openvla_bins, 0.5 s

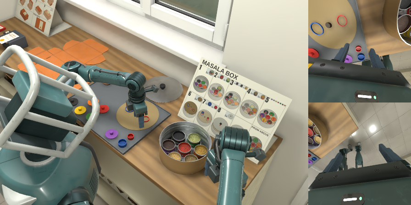R 185 240 831, 0 73 69, 43 62 -65, 110. L -65 72 1273, 1 73 69, 34 64 -69, 61. Base. Camera 1035, 0 -73 -69

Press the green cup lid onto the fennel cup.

128 128 128 128 128 128 255 43 108 161 127 95 98 141 128 128 128
